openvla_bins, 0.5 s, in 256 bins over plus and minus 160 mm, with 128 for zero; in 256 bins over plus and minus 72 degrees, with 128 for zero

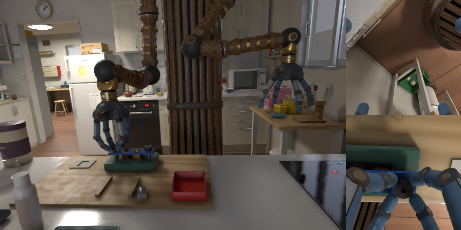R -225 117 813, 5 97 23, -67 -14 73, 34, tips 0 -26 179, 27 0 179, 0 28 178, -27 0 179. L 510 -53 948, 5 97 23, -100 5 4, 195, tips 0 110 179, 110 0 179, 0 -110 179, -110 0 179. Camera 1231, -5 -97 -22

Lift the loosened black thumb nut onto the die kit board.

128 128 128 129 149 133 15 128 133 126 121 128 125 128 121 125 135 128 125 128 128 128 128 128 128 255 128 128 128 128 128 128 128 128 128 128 128 128
